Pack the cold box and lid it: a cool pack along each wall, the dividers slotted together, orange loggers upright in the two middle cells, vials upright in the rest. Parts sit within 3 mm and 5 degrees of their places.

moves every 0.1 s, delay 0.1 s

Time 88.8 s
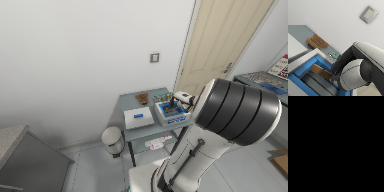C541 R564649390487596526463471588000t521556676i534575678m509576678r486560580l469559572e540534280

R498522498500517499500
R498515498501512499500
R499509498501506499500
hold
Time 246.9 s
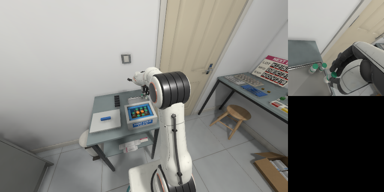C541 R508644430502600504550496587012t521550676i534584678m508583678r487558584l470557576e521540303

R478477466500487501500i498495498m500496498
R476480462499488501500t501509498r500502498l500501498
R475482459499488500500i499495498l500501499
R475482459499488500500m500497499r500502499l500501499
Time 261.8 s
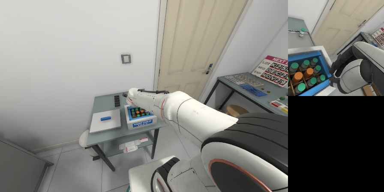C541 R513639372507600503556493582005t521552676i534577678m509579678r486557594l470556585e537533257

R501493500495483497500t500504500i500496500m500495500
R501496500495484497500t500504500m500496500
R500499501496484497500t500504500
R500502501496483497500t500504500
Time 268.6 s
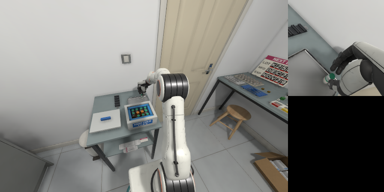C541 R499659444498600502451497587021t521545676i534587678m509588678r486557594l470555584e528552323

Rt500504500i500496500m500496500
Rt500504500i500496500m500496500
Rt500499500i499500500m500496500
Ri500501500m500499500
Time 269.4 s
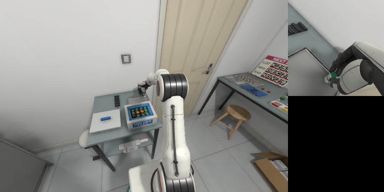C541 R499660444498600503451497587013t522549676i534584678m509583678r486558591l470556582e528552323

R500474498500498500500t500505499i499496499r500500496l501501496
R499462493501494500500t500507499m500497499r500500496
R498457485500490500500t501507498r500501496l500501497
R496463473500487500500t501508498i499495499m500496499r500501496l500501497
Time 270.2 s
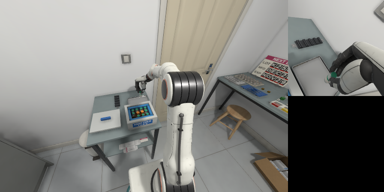C541 R495637423497600504428495569012t521549676i534583678m509582677r486559582l469559574e529540303

R490485446498486500500
R490486446498486500500r499502499
R490485447498486500500
R489485446498486500500
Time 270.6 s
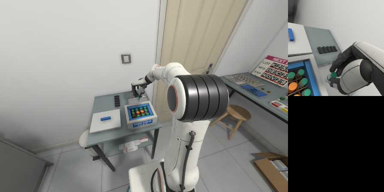C541 R490630400497600504415496553012t521550676i534583678m508582677r485560580l469559573e530534287

R490485446497486500500
R491486449497486500500
R491490452498485501500
R492502458498485501500
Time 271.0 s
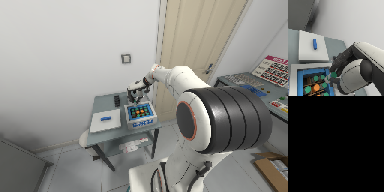C541 R485625379497600503406496534012t521550676i534583678m508582677r485560580l469559573e531532272

R494515466498486500500
R497523480498489500500
R499523492498492500500
R500515498
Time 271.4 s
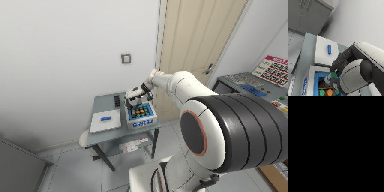C541 R484631369497600502402496519012t521550676i534583678m508582677r485560580l469559573e531532270

R500505500
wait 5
R501500500
hold
hold
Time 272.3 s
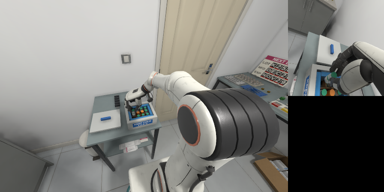C541 R484634369497600500402497517012t521550676i534583678m508582677r485560580l469559573e531532274

hold
R502501501497500501500
R503504503495500502500
R502512503496500502500
R501520501
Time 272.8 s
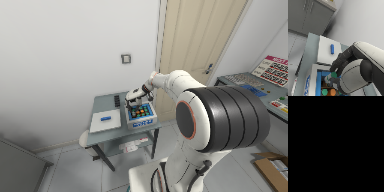C541 R484635370495600497402496517012t521550676i534583678m508582677r485560580l469559573e531533277

R501523499
R501523499i498494498m501498499r500501499
R501518499
R500513499
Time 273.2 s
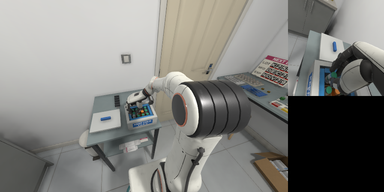C541 R484644370495600495402496517012t521550676i534583678m509582677r485560580l469559573e530533282

R500507499
R500504499
hold
R501500500
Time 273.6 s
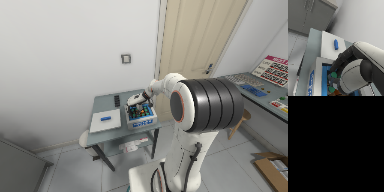C541 R484649370495600495402495517013t521549676i533584678m509583677r486561580l469559573e530534284

hold
hold
Rt501507498i499495498
Rt500502500i500498500m500499500
Rt500499500i500501500m500501500
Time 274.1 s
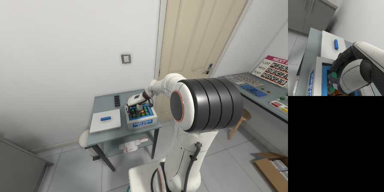C541 R484649370495600495402495517013t521549676i533584678m509583677r486561580l469559573e530534284

Rt500499500i500501500m500502500
Rt500498500i500502500m500502500
Rm500502500
hold
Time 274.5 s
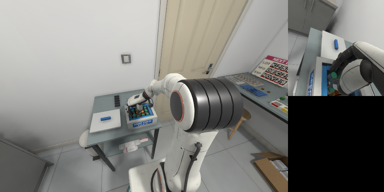C541 R484649370495600495402495517018t521547677i534586678m509585677r486561580l469559573e530534284

Ri500501500m500501500r500499502l500499502
Rt500498500i500503500m500503500r500498506l500500504
R501498499r500498505l500498505
R501496500r500498509l501497508
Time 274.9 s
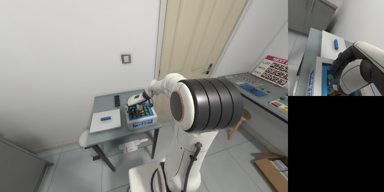C541 R484649370495600495402495517021t521546677i534588678m509587677r486559583l468559575e530534284

R502494507t501499500l501498506
R502494513r500499507l501501504
R502497510r500500503l501500502
Rr500500503l501500502
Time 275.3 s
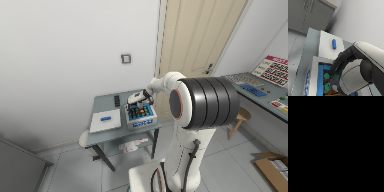C541 R485647374495600495402495517023t521544677i534589678m509589677r486557592l469557582e530534287

hold
Rl501499501
Rt500502500i500496499m500498500
R501498498502499499500t500505500i500494499m500496500
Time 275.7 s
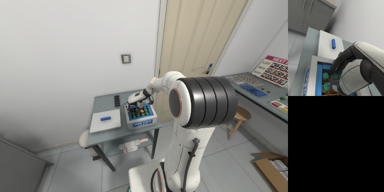C541 R485647374495600495402495517023t521544676i534589678m509589677r486557594l470556584e530534287

R502496496504497497500i500495500
R503497493506496495500t500504500i500496500m500496500
R503499492508495494500t500504500i500496500m500496500
R503500492508495494500t500504500i500495500m500496500
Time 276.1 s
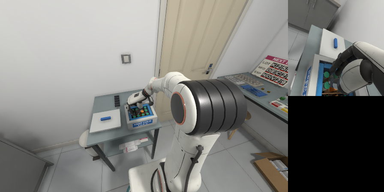C541 R486646372501600504401501511011t522550677i534582678m509583678r486557594l470555584e530533281

R504500492507495495500t500504500i500496500m500496500
R503499494506496496500t500504500i500496500m500496500
R502500496504498497500t500504500i500495500m500495500
R501504498502499498500t500504500i500495500m500495500
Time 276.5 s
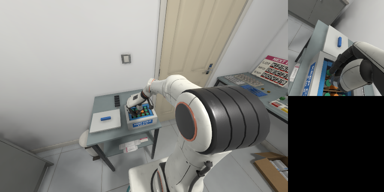C541 R487646370507599513400507506001t522555677i534577678m509578678r486557594l470555584e531533275

R501508499t499504500m500495500
R501508500t500501500i500499500m499500500
R501505500t500506498i499497499m499498499r500500498l500500499
R500502500t501510496i499495498m499496498r500500496l500500496
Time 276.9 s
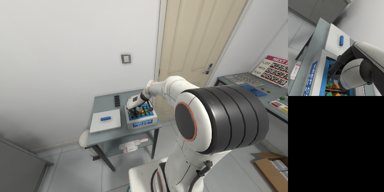C541 R488649370508599513400507506000t522558677i534573678m509575677r486557594l470555584e530533276

R499502500t501512496i498494498m500494498r500500496l501501496
R498501501t501504499i500498500m500498500r500500496l502501496
R499501502t500502500i500499500m501500500r500500496l501501496
Rm500501500r500500496
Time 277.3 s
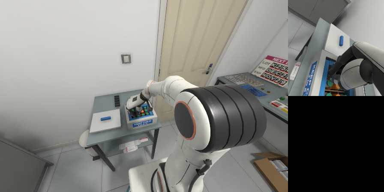C541 R487649371508599513400507506000t521559676i533571678m509573677r486557589l471556580e530533276

R500501500m500500499r500501497l500501498
R500499500i500501500m500499500r500502498
R501496500t500503499m500499500
R501493503r499501500
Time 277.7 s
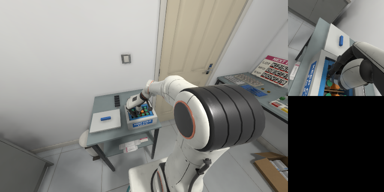C541 R487649371508599513400507506000t521559676i534573678m509574677r486558585l470557577e530533277

R501491507i499498499l500500501
R501492509
R501494509
hold
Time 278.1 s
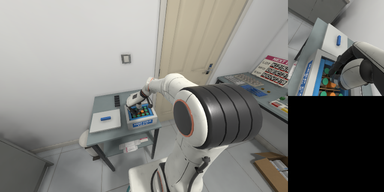C541 R487646374508599513400507506000t521559676i534573678m509574678r486559586l469558578e530533277

R500498501
hold
hold
R504492503500501501500
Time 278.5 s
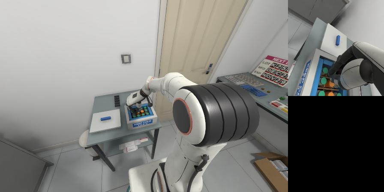C541 R487645375508599513400507506000t521559676i533573678m509574678r486559586l469558578e530533278

R509484508499503503500
R518484520497507506500
R527490529495511509500
R530494533494513510500
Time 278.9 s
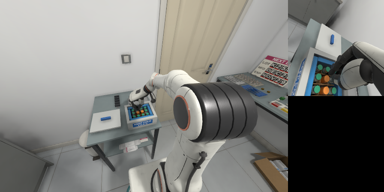C541 R492640381502599510401501513000t521559676i533573678m509574678r486559586l469558578e531533280

R529494530495512509500
R522495522496509507500
R515496515498507504500
R507498507499504502500
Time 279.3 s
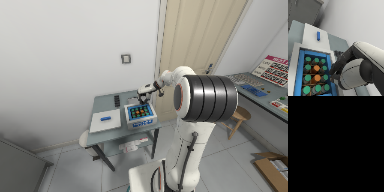C541 R503638392490599503405490530000t521559676i533573678m509574678r486559586l469558578e533535291

R502499501500501500500
R500500499
hold
R500498499i500499500
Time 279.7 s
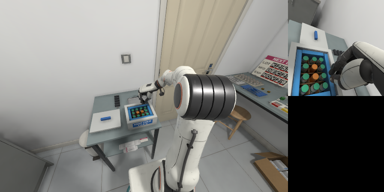C541 R503638393490599503405490531000t521559676i533573678m509574678r486559586l469558578e534536292

R497491498t500498500i500503501m500504500r500499502l501499502
R491485497500502500500t500489500i501512501m500512500r500498504l501498504
R476492493500508499500t500483501i501517501m500518501r501497505l501498505
R462504489499514499500i500517501r500498504l501498504
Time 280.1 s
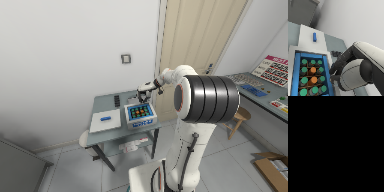C541 R498634392491600503407490536012t521550677i534583679m509584678r486557590l470556581e532534287

R452511487499518499500t500491500i499509499m500507500r500500503l500500503
R449512486499519499500i499503499
R450511486499518499500r500501502
R452511487500517499500
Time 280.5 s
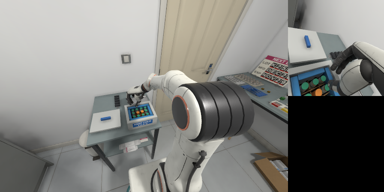C541 R477639387494600502420494559029t521541677i533592678m509591678r486556593l469555584e529533279

R459510489500514499500
R468507490500511500500
R473505492501510500500
R474505492501509500500
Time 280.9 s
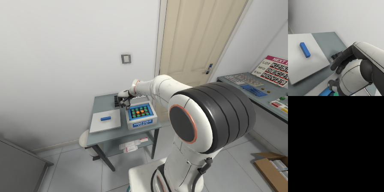C541 R462643383496600502432496573029t521541676i533592678m509591678r486557594l469555584e528533277

R475506493500509500500
R477505494500508500500
R477505494500508500500
R477505493500508500500
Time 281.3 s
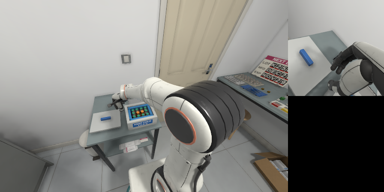C541 R451646380497600502442497581029t521541676i533592678m509591678r486557594l469555584e525533278

R477505493499508500500
R477505494499509500500
R476505494500509500500
R475505493500509500500
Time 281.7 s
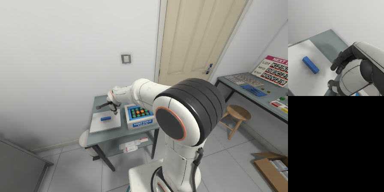C541 R441648378498600501453498588029t521541676i533592678m509591678r486557594l469555584e520534281

R474506493500510499500
R469508492499513499500
R467510492499515499500
R476514494500512500500
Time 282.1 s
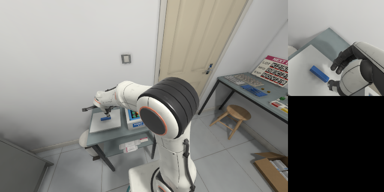C541 R427652375500600500470500595029t521541676i533592678m509591678r486557594l469555584e511537286

R487514496500507500500
R496508498
hold
hold
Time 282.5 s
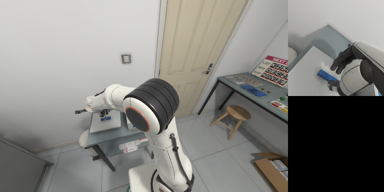C541 R424656374500600500476500597029t521541676i533592678m509591678r486557594l469555584e506538288

hold
hold
R500501500
R499504501
R499514500
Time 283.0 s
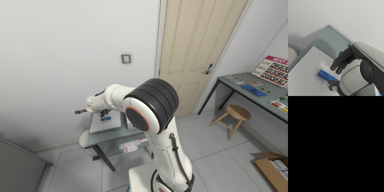C541 R423657374500600500476500597029t521541676i533592678m509591678r486557594l469555584e505539289

R500521500t500503500i500498500m500498500
R501518499t500505500i500495500m500495500
R502509499
R501502499t500504500i500495500m500495500
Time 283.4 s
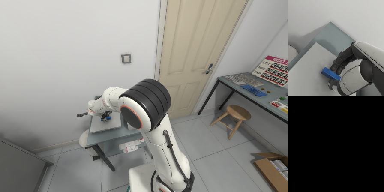C541 R423664374500600500476500597023t521544677i533589678m509588678r486557594l469555584e503540291

Rt500504500i500495500m500495500
R501499500t500504500i500495500m500495500
Rt500504500i500495500m499500500
Rt501510497i499496498m500496498r500501498l501500499
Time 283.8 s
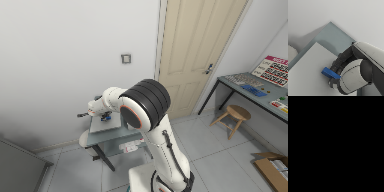C541 R423664374500600500476500597015t521547677i534583679m509584678r486557594l469555584e502541291

Rt502521492i498491496m499490495r500500496l501501496
Rt503530488i497486494m499485493r500500496
Rr500500496l501501496
Ri498485495r500500496l501501497
Rr500500496l501501497
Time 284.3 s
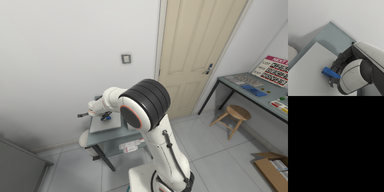C541 R423665374500600500476500597012t521550676i533583678m508583677r486557589l470557580e502541291

Rr500501496l500501497
R501498499r500501496l500501497
hold
Rt503529489i497486495r499501496l500501497
